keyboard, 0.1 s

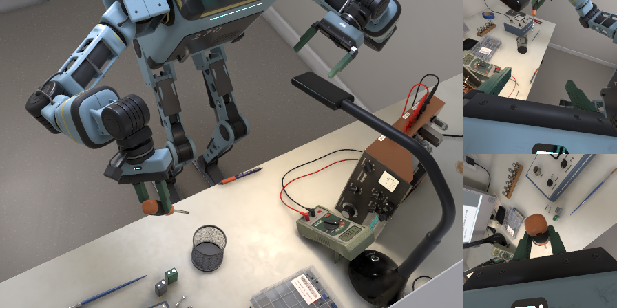R -54 978 573, 32 83 -45, -91 40 9, 33. L 310 931 1000, -64 49 -59, -66 3 75, 110. Camera 1259, 8 80 59, 99 -10 0

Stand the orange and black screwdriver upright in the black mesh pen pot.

R> d24 f1 w3 k4 q2 j4 x10
